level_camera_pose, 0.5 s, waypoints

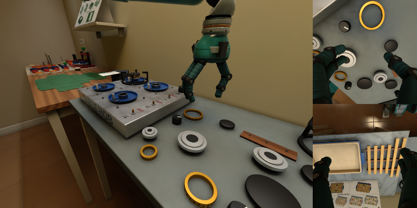R 399 -31 -308, 0 100 0, -71 0 71, 126, tips 0 -75 146, 12 74 147, -12 74 147. L 137 128 327, 1 100 -1, 97 -1 23, 72, tips 0 46 146, 12 -44 147, -12 -44 147. Base. Head 45 26. Camera 243, 0 44 90, 100 0 0
R600492173500600500429500571126t500500500i500500500m500500500 L534532332501600499597499523072t500500500i500500500m500500500 B500500500 E500500

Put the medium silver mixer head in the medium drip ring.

L561546299499600500600501510073 E499500
